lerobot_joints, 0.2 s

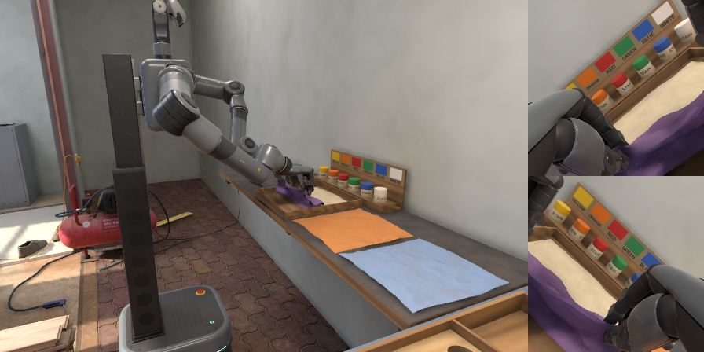R joints -26 74 -21 113 -34 -17 97, 464 -357 870, 35 0 -94, 93 14 35, 0, tips 17 40 124, 24 53 124, 6 50 126, -14 43 56. L joints 88 0 -118 91 27 -81 137, 469 -187 867, 35 -1 -94, -94 5 -35, 0, tips 16 -37 124, 24 -53 126, 6 -51 125, -14 -43 56. Torso joints 712. Base. Camera -104 -1340 1218, 37 90 -25, 92 -39 -1
{"right_j1.pos": -25.8, "right_j2.pos": 74.0, "right_j3.pos": -20.8, "right_j4.pos": 112.8, "right_j5.pos": -34.5, "right_j6.pos": -16.6, "right_j7.pos": 96.8, "right_grip.pos": 0, "right_thumb_x.pos": 16.6, "right_thumb_y.pos": 39.5, "right_thumb_z.pos": 124.2, "right_index_x.pos": 24.0, "right_index_y.pos": 53.1, "right_index_z.pos": 124.4, "right_middle_x.pos": 5.6, "right_middle_y.pos": 50.4, "right_middle_z.pos": 125.5, "right_ring_x.pos": -13.6, "right_ring_y.pos": 43.3, "right_ring_z.pos": 56.1, "left_j1.pos": 87.5, "left_j2.pos": -0.3, "left_j3.pos": -118.4, "left_j4.pos": 90.8, "left_j5.pos": 26.6, "left_j6.pos": -81.5, "left_j7.pos": 136.6, "left_grip.pos": 0, "left_thumb_x.pos": 16.3, "left_thumb_y.pos": -37.3, "left_thumb_z.pos": 124.3, "left_index_x.pos": 23.9, "left_index_y.pos": -52.6, "left_index_z.pos": 125.6, "left_middle_x.pos": 5.6, "left_middle_y.pos": -50.7, "left_middle_z.pos": 124.9, "left_ring_x.pos": -13.6, "left_ring_y.pos": -43.3, "left_ring_z.pos": 56.1, "t1.pos": 711.5, "forward.pos": 0.0, "left.pos": 0.0, "turn_left.pos": 0.0}

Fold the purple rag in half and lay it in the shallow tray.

{"right_j1.pos": -26.5, "right_j2.pos": 72.8, "right_j3.pos": -20.3, "right_j4.pos": 112.7, "right_j5.pos": -34.8, "right_j6.pos": -16.3, "right_j7.pos": 95.8, "right_grip.pos": 0, "right_thumb_x.pos": 19.6, "right_thumb_y.pos": 61.1, "right_thumb_z.pos": 115.6, "right_index_x.pos": 23.2, "right_index_y.pos": 43.6, "right_index_z.pos": 120.7, "right_middle_x.pos": 5.6, "right_middle_y.pos": 39.3, "right_middle_z.pos": 119.7, "right_ring_x.pos": -13.4, "right_ring_y.pos": 42.8, "right_ring_z.pos": 56.4, "left_j1.pos": 86.2, "left_j2.pos": -0.2, "left_j3.pos": -118.2, "left_j4.pos": 90.7, "left_j5.pos": 25.3, "left_j6.pos": -82.2, "left_j7.pos": 136.3, "left_grip.pos": 0, "left_thumb_x.pos": 19.6, "left_thumb_y.pos": -60.5, "left_thumb_z.pos": 115.3, "left_index_x.pos": 23.1, "left_index_y.pos": -38.6, "left_index_z.pos": 120.2, "left_middle_x.pos": 5.6, "left_middle_y.pos": -41.7, "left_middle_z.pos": 119.8, "left_ring_x.pos": -13.4, "left_ring_y.pos": -42.7, "left_ring_z.pos": 56.3, "t1.pos": 711.5, "forward.pos": 0.0, "left.pos": 0.0, "turn_left.pos": 0.0}
